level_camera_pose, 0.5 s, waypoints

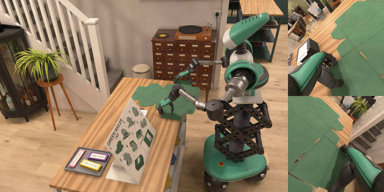R 281 1081 1811, 7 100 -3, -95 8 30, 96, tips 15 -37 106, 21 130 107, 4 130 108, -13 131 105, -31 125 83. L 101 1063 1403, 11 99 -4, 95 -12 -30, 58, tips 15 -11 125, 21 -83 126, 4 -84 125, -12 -84 121, -28 -86 109. Base. Camera 1884, -4 55 84, 100 6 0
R570770703507600497405508530096t500500500i500500500m500500500r500500500l500500500 L525766601511599496595488470058t500500500i500500500m500500500r500500500l500500500 B500500500

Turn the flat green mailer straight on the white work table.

R575766702508600496405509529096m499498501 L527761603510599496593489465058i500499500m500501500
